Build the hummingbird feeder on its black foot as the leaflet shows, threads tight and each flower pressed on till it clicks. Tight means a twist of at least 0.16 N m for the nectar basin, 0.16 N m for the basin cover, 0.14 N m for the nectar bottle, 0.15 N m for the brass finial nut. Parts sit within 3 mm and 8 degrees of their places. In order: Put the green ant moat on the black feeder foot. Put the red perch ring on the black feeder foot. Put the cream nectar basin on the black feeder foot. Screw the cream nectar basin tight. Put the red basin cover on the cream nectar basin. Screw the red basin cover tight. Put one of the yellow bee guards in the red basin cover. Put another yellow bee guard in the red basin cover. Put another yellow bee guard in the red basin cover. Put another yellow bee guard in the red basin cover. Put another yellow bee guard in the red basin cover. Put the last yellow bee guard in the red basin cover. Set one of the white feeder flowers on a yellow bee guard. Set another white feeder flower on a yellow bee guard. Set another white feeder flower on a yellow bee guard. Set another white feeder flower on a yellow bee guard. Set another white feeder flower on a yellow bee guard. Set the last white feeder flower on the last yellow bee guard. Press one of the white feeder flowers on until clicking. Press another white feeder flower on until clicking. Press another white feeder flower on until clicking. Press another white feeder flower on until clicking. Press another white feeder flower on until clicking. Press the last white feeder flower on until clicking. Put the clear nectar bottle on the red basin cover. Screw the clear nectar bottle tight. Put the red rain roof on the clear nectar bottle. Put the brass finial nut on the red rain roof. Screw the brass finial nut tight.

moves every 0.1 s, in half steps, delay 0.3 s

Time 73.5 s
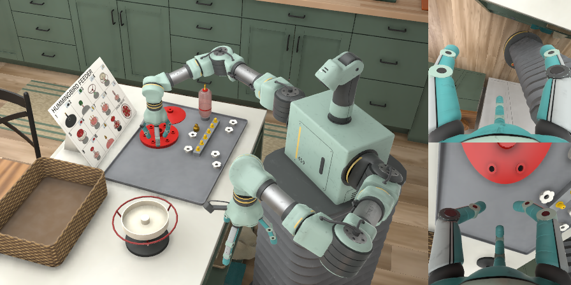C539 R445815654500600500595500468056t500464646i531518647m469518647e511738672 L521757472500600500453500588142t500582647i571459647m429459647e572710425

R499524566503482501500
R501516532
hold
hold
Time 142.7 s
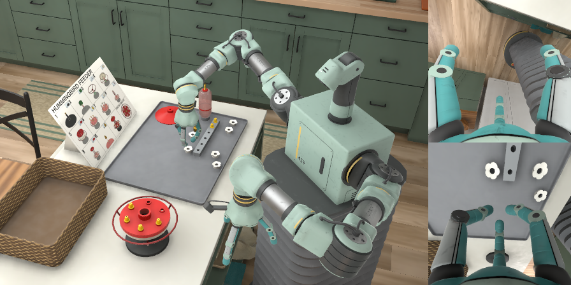C539 R477809643500600500571500429026t500478647i518510647m482511646e529726681 L521757472500600500453500588142t500582647i571459647m429459647e572710425

R567526644500504500500
R568528641
R566526634
R559526621e539506507
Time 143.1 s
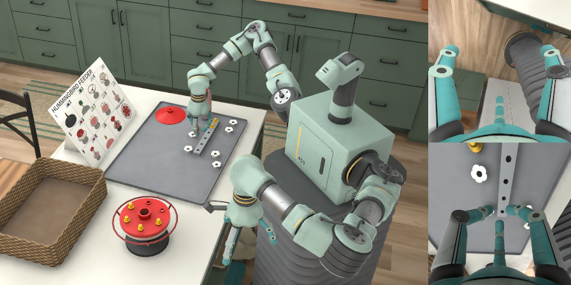C539 R488814667500600499570500429026t500478647i518510647m482511646e543718685 L521757472500600500453500588142t500582647i571459647m429459647e572710425

R544524591e524514506
R529524556e510518505
R513518525
hold
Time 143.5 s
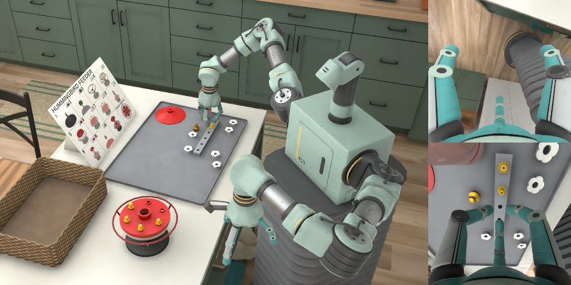C539 R498819689500600499569499428026t500478647i518510647m482511646e552716686 L521757472500600500453500588142t500582647i571459647m429459647e572710425

hold
hold
hold
R502502499
